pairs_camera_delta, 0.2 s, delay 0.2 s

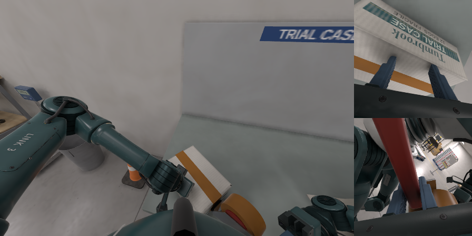R 229 326 278, -92 33 -21, -29 -93 -22, 22. L 22 252 470, 26 51 82, -79 -37 48, 60. Base. Camera 607, 0 -79 -62

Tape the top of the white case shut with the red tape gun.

R: position x=-22 y=-50 z=+5 rotation rx=-10.5 ry=+4.6 rz=-5.1 grip=-22 | L: position x=-1 y=+6 z=+4 rotation rx=-0.7 ry=-0.3 rz=+0.1 | base forward=+0 left=+0 turn_left=+0.0
